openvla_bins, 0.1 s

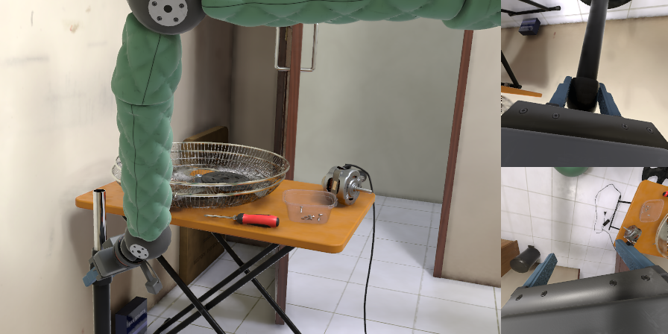R 629 -383 1388, -4 97 24, -100 -2 -9, 110. L -319 231 1251, -60 48 64, -66 16 -74, 47. Camera 1093, 4 -97 -25

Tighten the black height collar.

128 128 128 128 128 128 255 128 128 128 128 131 129 99
